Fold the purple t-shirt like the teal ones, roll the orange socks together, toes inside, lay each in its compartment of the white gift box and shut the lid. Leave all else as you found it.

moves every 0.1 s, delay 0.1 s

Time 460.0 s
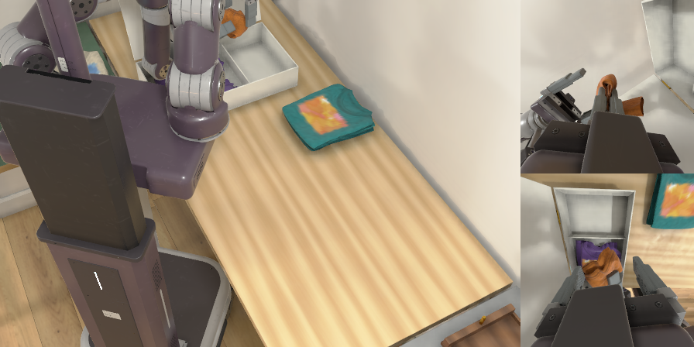C551 R483761597500600500564500423090e474667539 L480767593577500564458575551009e432699554

L499499499513500510500
L499499499513500510500
L499499499513500510500
L499499499512500510500
L499499499511500510500
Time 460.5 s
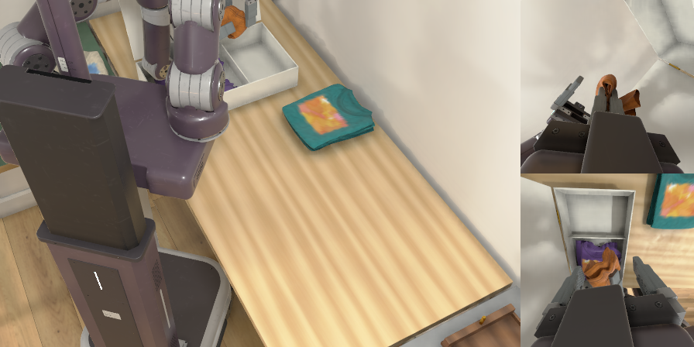C551 R483761598500600500564500423090e474667539 L480767593577500564446552566009e432699554

L499499499511501509500
L499499499511501509500
L499499500511500509500
L499499500510500508500
L499499499509500507500
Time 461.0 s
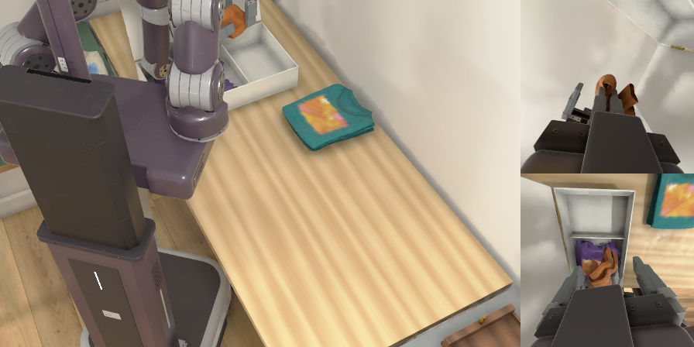C551 R483761598500600500564500423090e474667539 L480767593577501563439528574009e431698554

L499499499506500504500
hold
hold
hold
hold
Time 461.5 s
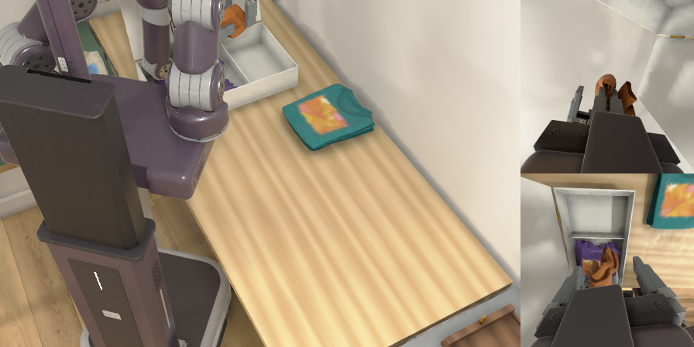C551 R483761597500600500564500423090e474667539 L480767593577500564437517576009e432699554

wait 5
R499498499
R498496499
R498494499
R498491498
R497488497500500500496
R496487497
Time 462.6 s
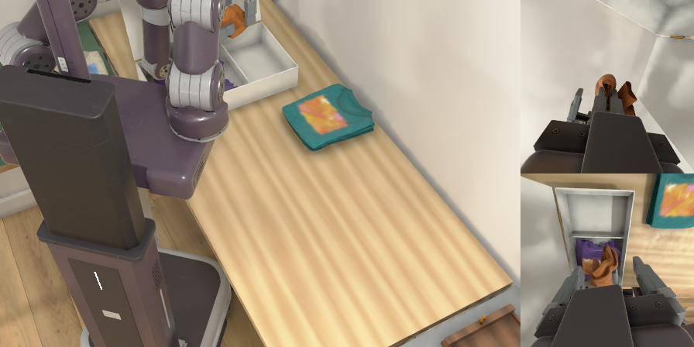C551 R483759597500600500564500423090e473665538 L480767593577500563438518576009e432699554

R496488497
R496490496
R496492496500500500495
R496496496
R496498495500500500496
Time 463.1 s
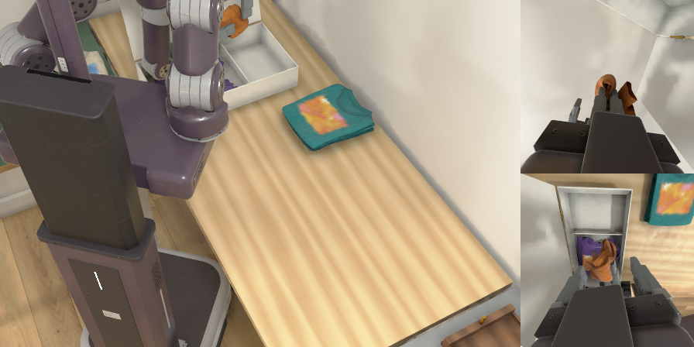C551 R481754596500600500564500423081e472663536 L480767593577500563438518576009e431699554

R496499494
R496499494500500500496
R496500494
R497500495500500500497
R498500497
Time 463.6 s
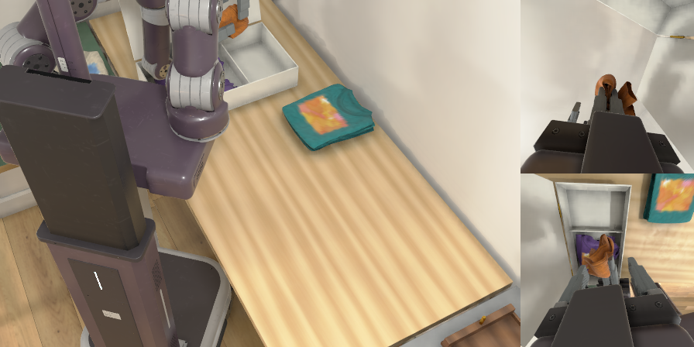C551 R480754593500600501564501423073e472662534 L480767593577500563438518576009e431699554

R499501498500500500497
R500502498
R500503498500500500497
R500504498
R500504498500500500496
